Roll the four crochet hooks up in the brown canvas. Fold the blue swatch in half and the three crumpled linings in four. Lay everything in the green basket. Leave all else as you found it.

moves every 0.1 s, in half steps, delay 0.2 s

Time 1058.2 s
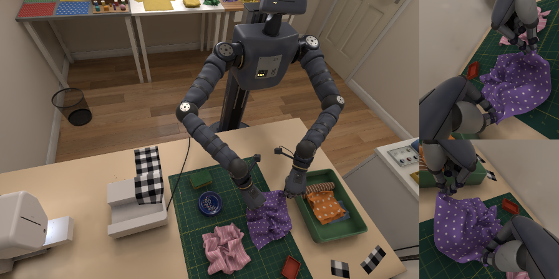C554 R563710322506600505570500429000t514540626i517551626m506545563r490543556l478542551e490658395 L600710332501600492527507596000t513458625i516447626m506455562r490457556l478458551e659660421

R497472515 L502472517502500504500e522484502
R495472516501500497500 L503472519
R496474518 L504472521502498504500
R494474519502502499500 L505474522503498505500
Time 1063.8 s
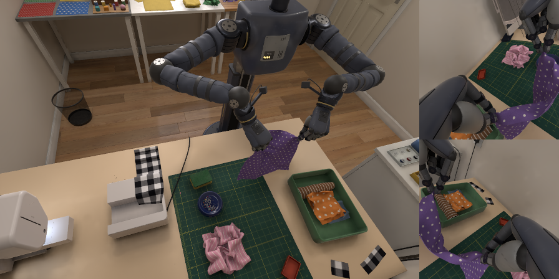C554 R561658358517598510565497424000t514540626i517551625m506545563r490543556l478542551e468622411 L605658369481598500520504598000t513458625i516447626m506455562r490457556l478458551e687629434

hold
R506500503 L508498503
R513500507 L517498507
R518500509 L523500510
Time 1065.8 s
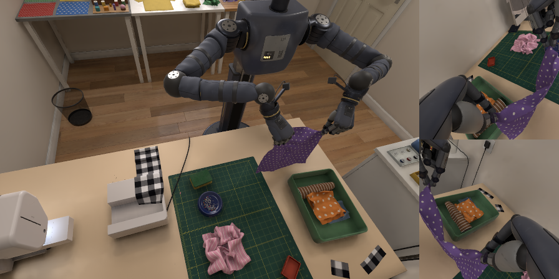C554 R585659366516598511565498424000t514540626i517551625m506545563r490543556l478542551e483626398 L634659379480598502520502598000t513458625i516447626m506455562r490457556l478458551e707628456

R533502508e527498483 L540502511500498500500
R532502510 L537502510
R531502508500502500500 L537502510
R530504509 L535502511
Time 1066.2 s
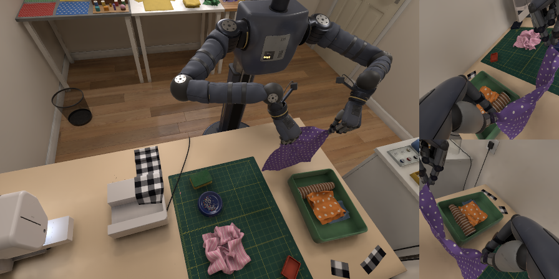C554 R592660368516598513565499424000t514540626i517551625m506545563r490543556l478542551e489626394 L643660381480598502519502598000t513458625i516447626m506455562r490457556l478458551e711627463

R530502509 L534504509
R529502508 L533504508
R529502508 L531504508503498501500
R526504507 L529502508
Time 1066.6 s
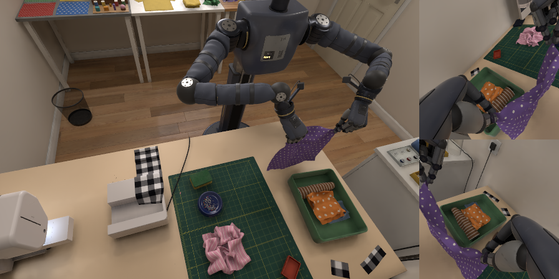C554 R598661370516598513564500423000t514540626i517551625m506545563r490543556l478542551e495627391 L650661383480598502519502598000t513458625i516447626m506455562r490457556l478458551e713627469

R523504506 L527502509
R522502507502502499500 L524502508
R520502508 L522502507
R519502506 L521502505
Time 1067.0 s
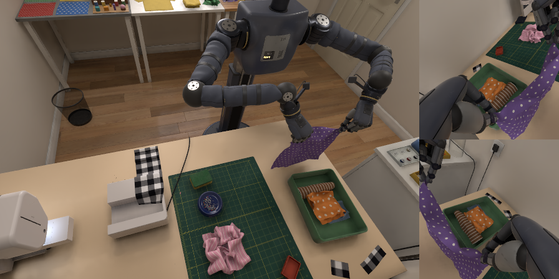C554 R604661371516598513564500423000t514540626i517551625m506545563r490543556l478542551e500628390 L656661385480598503518501598000t513458625i516447626m506455562r490457556l478458551e715626474

R516502505 L518502504
hold
R503500501 L503500501
hold
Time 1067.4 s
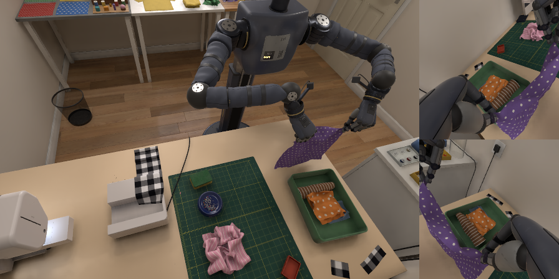C554 R607662372516598513564500423000t514540626i517551625m506545563r490543556l478542551e503629389 L660662386480598503518501598000t513458625i516447626m506455562r490457556l478458551e716626476

hold
hold
hold
hold
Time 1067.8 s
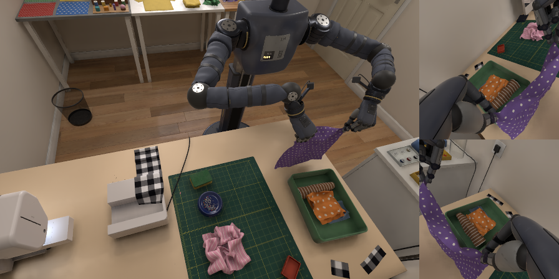C554 R607662372516598513564500423000t514540626i517551625m506545563r490543556l478542551e503629389 L660662386480598503518501598000t513458625i516447626m506455562r490457556l478458551e716626476

hold
hold
hold
R500504500 L500506500
R500510500 L500510500
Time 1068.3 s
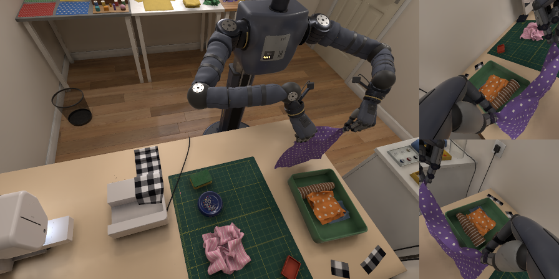C554 R607662372516598513564500423000t514540626i517551625m506545563r490543556l478542551e503629389 L660662386480598503518501598000t513458625i516447626m506455562r490457556l478458551e716626476

R498514501 L501514502
R498514501 L500514500
R498516501500498500500 L500514500
R500516500 L501516502
